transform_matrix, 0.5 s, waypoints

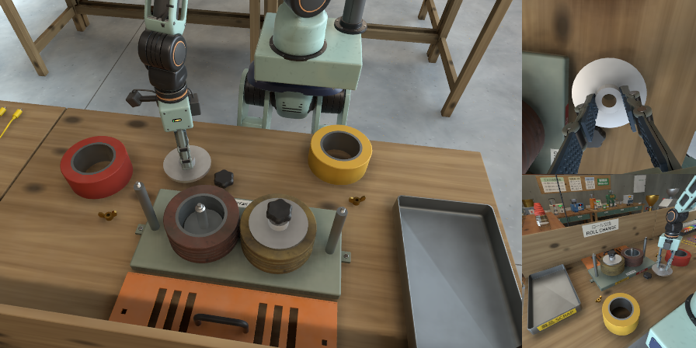R 344 -233 69, 1 0 -100, -93 -38 -1, 36. Base. Camera 909 30 729, -63 -9 -77, -15 99 1
matrix: 0.379 -0.925 0.009 0.344 -0.925 -0.379 -0.003 -0.233 0.006 -0.007 -1.000 0.069; gripper: 0.036
base: 0.000 0.000 0.000

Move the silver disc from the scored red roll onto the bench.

matrix: 0.380 -0.925 0.006 0.340 -0.925 -0.380 -0.007 -0.234 0.009 -0.003 -1.000 0.034; gripper: 0.025
